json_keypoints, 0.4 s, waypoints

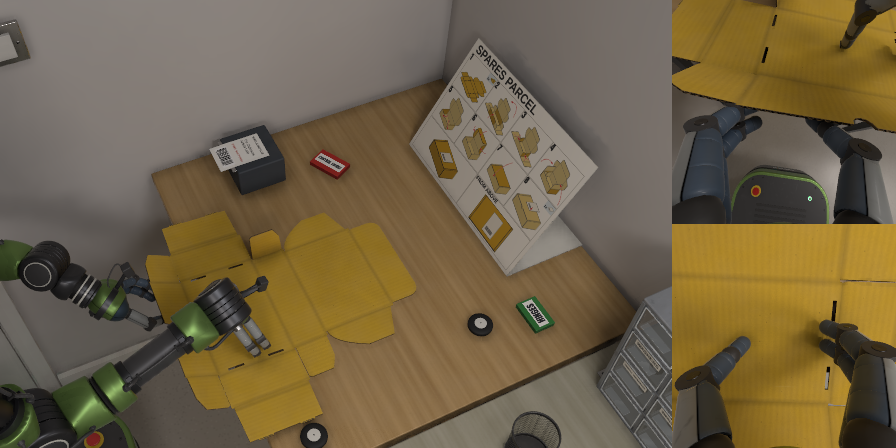R 537 -46 787, 28 1 -96, 13 -99 3, 76, tips 0 -47 145, 12 46 147, -12 47 146. L 392 79 789, 72 5 -70, 8 -100 2, 47, tips 0 33 146, 12 -32 147, -12 -32 146. Base. Camera 354 -854 2121, 26 57 -78, 91 -42 0
{"right": {"points": [503.3, -47.4, 901.7, 530.8, 1.4, 785.2, 543.2, -94.0, 787.9], "thumb": [0.0, -46.7, 145.5], "index": [11.5, 46.1, 146.9], "middle": [-11.5, 47.1, 146.4]}, "left": {"points": [306.3, 72.9, 872.0, 395.2, 44.9, 789.2, 389.5, 112.1, 787.9], "thumb": [0.0, 32.9, 145.5], "index": [11.5, -31.5, 146.5], "middle": [-11.5, -31.7, 146.5]}, "base": [0.0, 0.0, 0.000]}

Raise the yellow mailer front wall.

{"right": {"points": [502.2, -47.8, 894.8, 528.9, 1.0, 777.8, 541.8, -95.8, 781.2], "thumb": [0.0, -47.2, 145.9], "index": [11.5, 46.4, 146.9], "middle": [-11.5, 48.1, 147.3]}, "left": {"points": [383.1, 55.9, 917.4, 460.3, 29.2, 823.3, 445.9, 94.8, 817.0], "thumb": [0.0, 33.0, 145.0], "index": [11.5, -32.0, 146.5], "middle": [-11.5, -31.4, 146.3]}, "base": [0.2, 0.2, 0.000]}
